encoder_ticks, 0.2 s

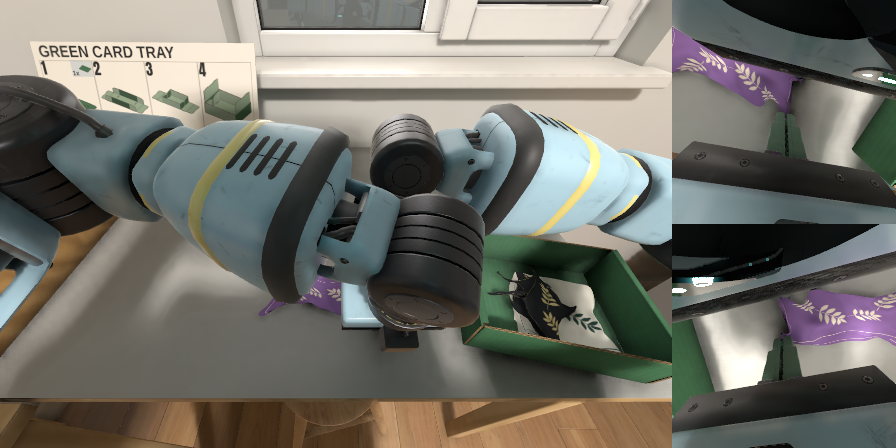R joints 125 26 -84 108 94 -96 -98, 462 -71 799, -6 0 -100, 0 100 0, 2. L joints 136 2 -94 112 86 -87 110, 392 -61 799, 21 1 -98, 0 -100 -1, 2. Torso joints 247. Base. Head 0 46. Camera 243 0 1147, 70 0 -72, 0 -100 0
3472,2340,1090,3278,3115,957,939,2,3601,2073,974,3325,3032,1054,3304,2,247,0,0,2048,2047,2569

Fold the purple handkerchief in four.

3486,2328,1099,3261,3129,941,936,0,3607,2085,991,3327,3055,1045,3292,0,247,0,0,2048,2047,2568
